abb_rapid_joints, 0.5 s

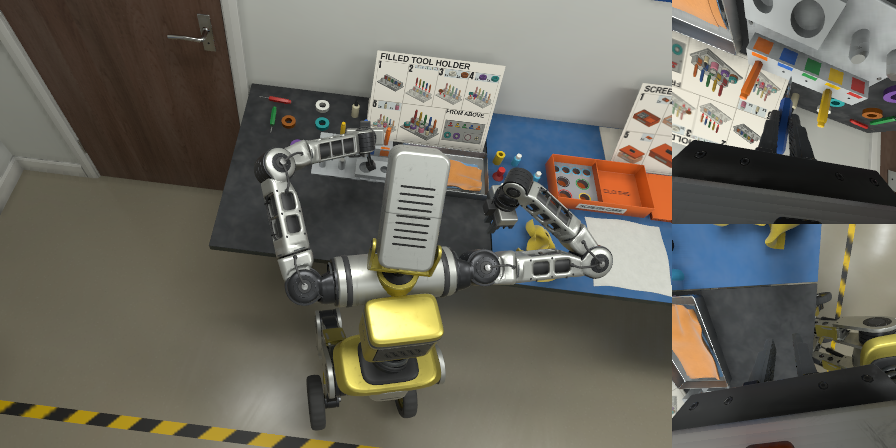R joints 115 95 -75 141 121 -115 -33, 208 -325 182, 0 0 -100, -100 7 0, 25. L joints 115 12 -114 89 -111 49 -95, 586 -33 161, 70 -23 -68, 19 97 -13, 15. Torso joints 305. Base. Camera -417 274 1387, 48 -12 -87, -13 -99 6
T_ROB_R: MoveAbsJ [114.8,95.3,-75.4,141.5,121.4,-115.0,-33.0], vmax, fine, tool0;
T_ROB_R: g_MoveTo 24.5;
T_ROB_L: MoveAbsJ [115.5,12.0,-114.5,89.3,-111.2,49.3,-95.5], vmax, fine, tool0;
T_ROB_L: g_MoveTo 14.5;
Set_torso [304.6];
Set_base [0.0,0.0,0.0];

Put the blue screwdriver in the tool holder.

T_ROB_L: MoveAbsJ [112.8,5.4,-115.9,81.1,-111.1,47.3,-105.5], vmax, fine, tool0;
T_ROB_L: g_MoveTo 0.0;
